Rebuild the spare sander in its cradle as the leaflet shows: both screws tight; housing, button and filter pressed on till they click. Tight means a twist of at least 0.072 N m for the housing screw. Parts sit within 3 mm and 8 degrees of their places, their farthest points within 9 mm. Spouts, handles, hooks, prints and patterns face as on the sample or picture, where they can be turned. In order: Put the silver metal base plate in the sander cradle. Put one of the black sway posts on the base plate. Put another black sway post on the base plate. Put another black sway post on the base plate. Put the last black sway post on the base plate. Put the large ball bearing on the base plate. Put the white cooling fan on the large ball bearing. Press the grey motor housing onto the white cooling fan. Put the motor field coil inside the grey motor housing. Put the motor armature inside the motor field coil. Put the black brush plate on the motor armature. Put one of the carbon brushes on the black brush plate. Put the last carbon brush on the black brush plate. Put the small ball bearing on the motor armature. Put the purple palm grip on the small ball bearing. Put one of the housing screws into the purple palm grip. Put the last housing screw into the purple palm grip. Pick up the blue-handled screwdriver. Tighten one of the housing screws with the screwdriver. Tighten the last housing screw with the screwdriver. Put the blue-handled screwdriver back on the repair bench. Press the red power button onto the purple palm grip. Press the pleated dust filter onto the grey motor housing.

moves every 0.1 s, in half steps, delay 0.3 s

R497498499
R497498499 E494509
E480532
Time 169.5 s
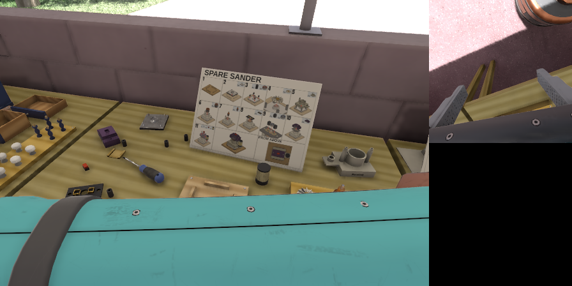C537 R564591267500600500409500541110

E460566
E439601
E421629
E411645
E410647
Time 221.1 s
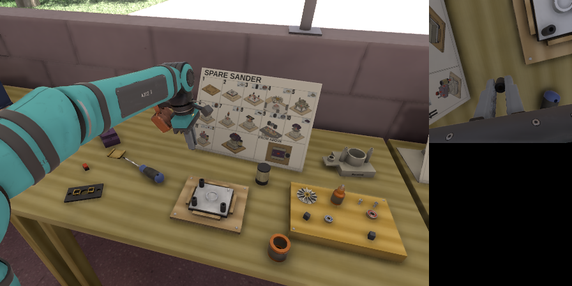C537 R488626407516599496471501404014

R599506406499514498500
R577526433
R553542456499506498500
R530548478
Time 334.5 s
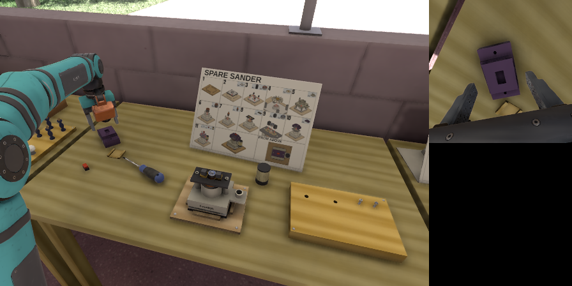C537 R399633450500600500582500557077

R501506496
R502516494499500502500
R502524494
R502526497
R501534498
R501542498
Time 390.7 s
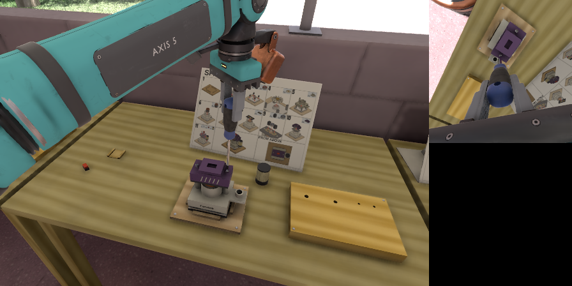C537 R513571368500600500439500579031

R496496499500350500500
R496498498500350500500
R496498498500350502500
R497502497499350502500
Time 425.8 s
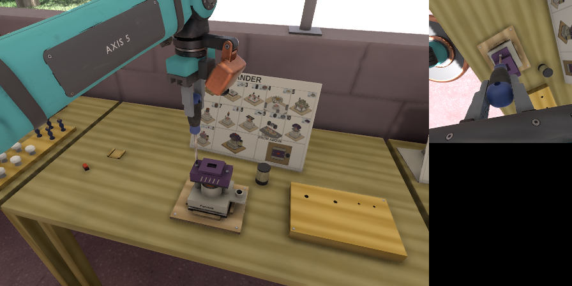C537 R492571372500600500541500591031

R498498500500348500500
R498498499500348500500
R498498499500348500500
R499496499500350500500
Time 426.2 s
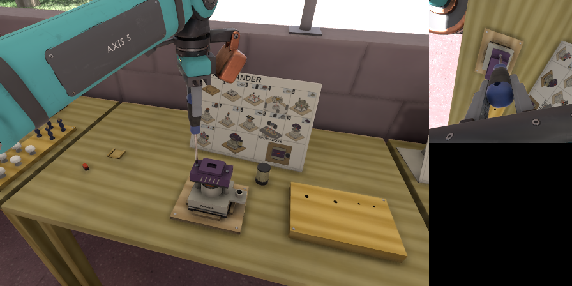C537 R492571373500600500462500592031

R497496499500350500500
R497496499501350502500
R498498498500350502500
R498498498500350500500
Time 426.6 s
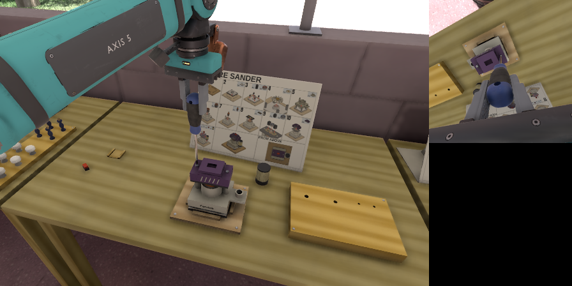C537 R492571373500600500406500535031

R496500499500350500500
R496500498500350500500
R497504498500354500500
R497508497500378500500
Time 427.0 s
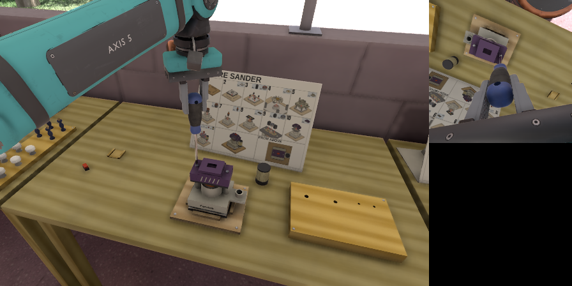C537 R492571373500600500410500456031

R498510497500416500500
R499508498498484501500
R500504498498548500500
R500500500500602500500
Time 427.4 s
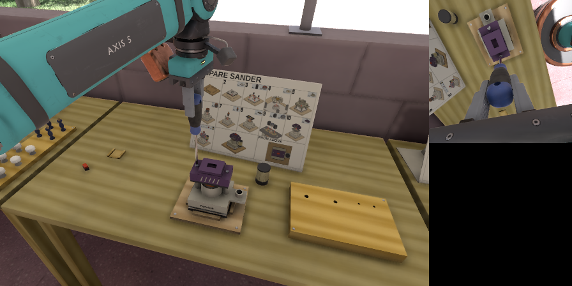C537 R492572373499600500468500405031

R500500498500632500500
R499500498500646500500
R501500497500652500500
R501500499500652500500
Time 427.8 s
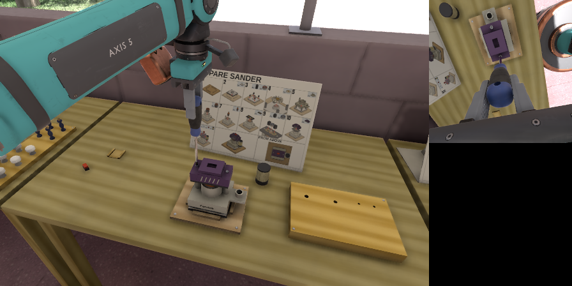C537 R492573373499600500462500408031

R501500498500654500500
R501500498500654500500
R499500496500654500500
R500500496500652498500
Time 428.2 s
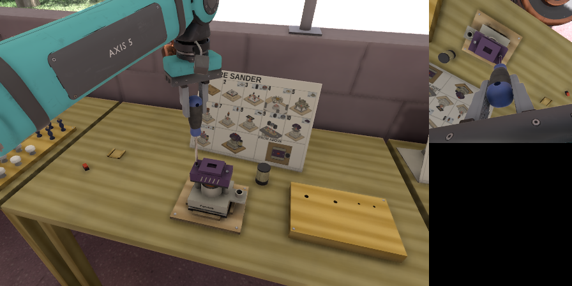C537 R492573373499600500407500463031

R499500496500652498500
R498500496500652500500
R499500496500652500500
R498500496500652500500
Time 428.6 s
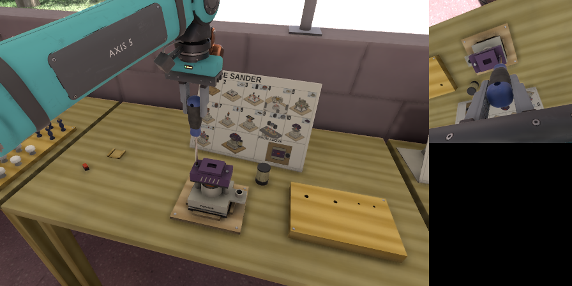C537 R493573373500600501410499543031

R498500496500652500500
R497500497500652500500
R498500498500652500500
R498500498500652500500
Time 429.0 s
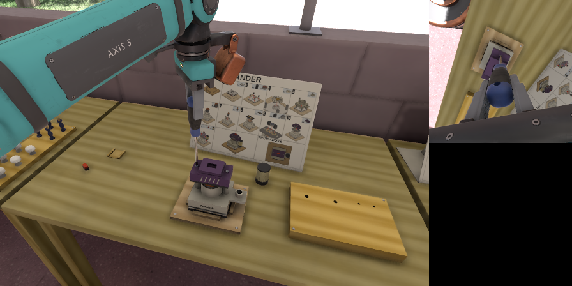C537 R493573373500600501470499595031

R497500499500652500500
R497500499500652500500
R497500500500652500500
R497500500500652500500
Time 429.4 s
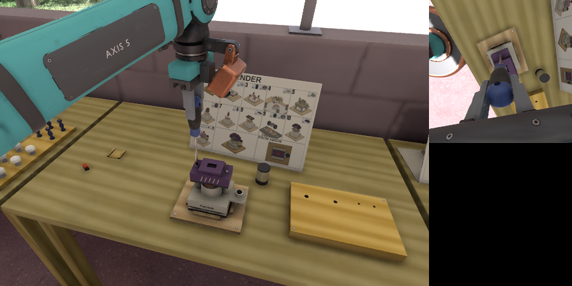C537 R492573372501600500549499587031

R498500499500646500500
R498500500500606500500
R498500498500562500500
hold
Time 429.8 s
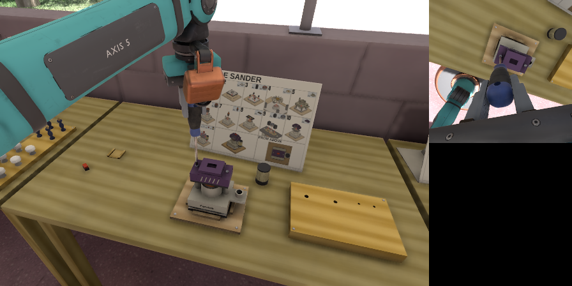C537 R492573372500600500597500523031

hold
hold
hold
R500496498500492500500
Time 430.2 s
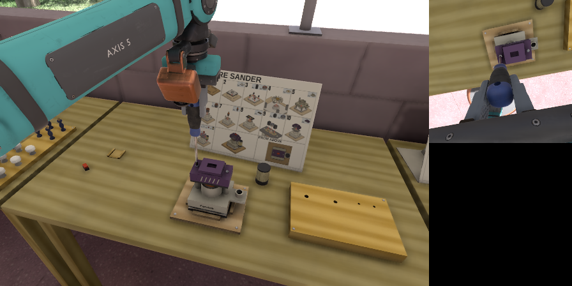C537 R492573373500600499597500477031

R500492498500482500500
R500488498500466500500
R499486496500450500500
R499488496500418500500
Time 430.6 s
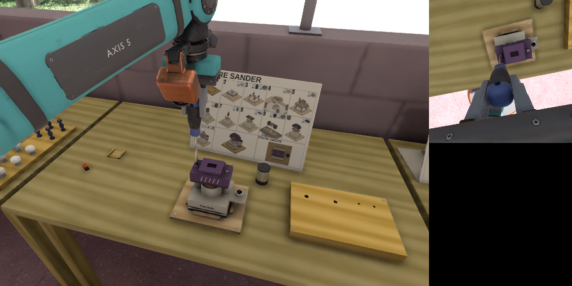C537 R492573373500600499597500477031

R500492498500388500500
R500494498500364498500
R500496498500354498500
R501496498501352498500
